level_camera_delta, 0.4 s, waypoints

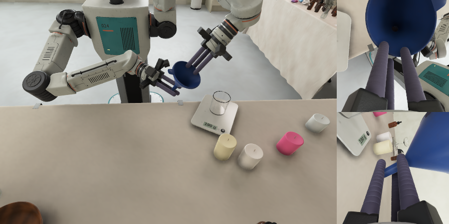R 46 449 532, 80 15 -57, 40 -86 33, 26. L 103 368 572, -59 79 -13, -79 -60 -6, 28. Camera 603, 2 73 68, 100 -3 0

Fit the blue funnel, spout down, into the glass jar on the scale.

R500500500500500500490 L496507499500500500500
